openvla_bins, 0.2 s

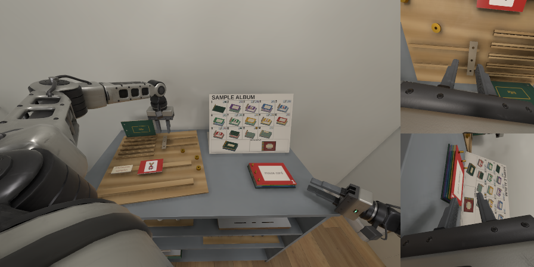R 406 186 479, -70 -30 65, -22 -78 -59, 36. L -180 -16 668, 0 80 60, -100 -1 0, 34. Base. Camera 508, 0 -80 -60

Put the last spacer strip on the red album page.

128 128 128 128 128 128 84 120 141 143 127 111 115 79 128 128 128
